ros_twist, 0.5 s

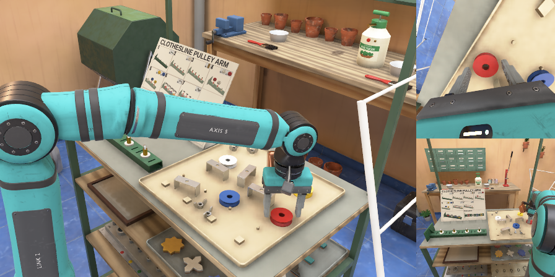R 595 -202 30, 0 0 -100, -81 59 0, 69. Camera -21 -685 667, 53 69 -49, 80 -61 2

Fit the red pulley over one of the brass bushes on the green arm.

twist: {linear: {x: -0.001, y: 0.001, z: -0.014}, angular: {x: 0.00, y: 0.00, z: 0.00}}
gripper: {position: 0.069}
